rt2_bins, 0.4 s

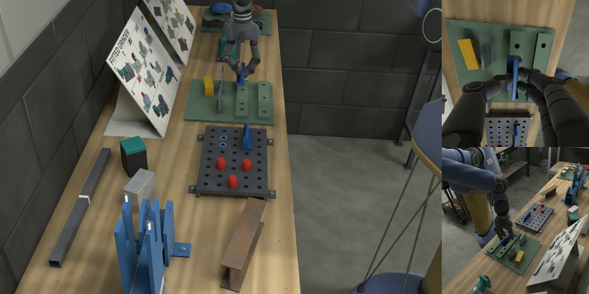R 469 -684 109, -5 2 -100, -94 33 6, 2, tips 0 -13 176, 15 11 178, -15 11 177. Camera 957 666 868, -24 -76 -61, -96 28 3

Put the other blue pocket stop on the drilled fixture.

0 155 180 130 128 128 128 255 128 128 128 128 128 128 128 128 128
